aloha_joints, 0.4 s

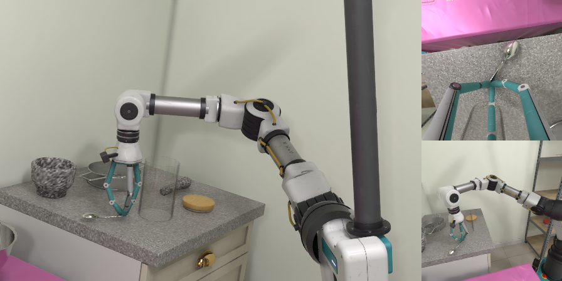R joints -14 116 22 78 -67 90 -107, 546 -528 30, -6 -2 -100, 27 -96 0, 0, tips 0 -9 199, 5 2 199, -4 2 199. Torso joints 172. Base. Camera 585 1297 713, -13 -96 -24, -98 10 15
[-0.242, 2.028, 0.384, 1.356, -1.175, 1.577, -1.870, 0.00, 0.000, -0.009, 0.199, 0.005, 0.002, 0.199, -0.004, 0.002, 0.199, 0.172, 0.000, 0.000, 0.000]

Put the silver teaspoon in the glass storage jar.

[-0.253, 2.119, 0.417, 1.284, -1.163, 1.688, -1.948, 0.04, 0.000, 0.003, 0.195, -0.011, -0.007, 0.191, 0.013, -0.008, 0.191, 0.171, 0.000, 0.000, 0.000]
